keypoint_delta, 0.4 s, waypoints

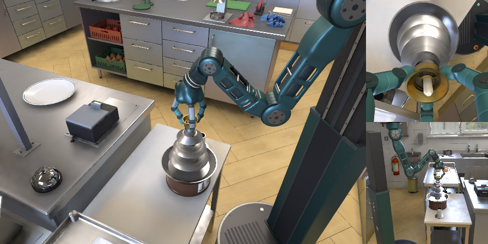R 35 575 720, 6 100 -6, 91 -8 -40, 38, tips 0 -29 152, 24 14 151, -22 13 152. Base. Camera 881, 1 62 78, 100 -2 0

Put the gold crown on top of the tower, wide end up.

R500504500514500494486502506t501511496i490488495m502496498 B500500500
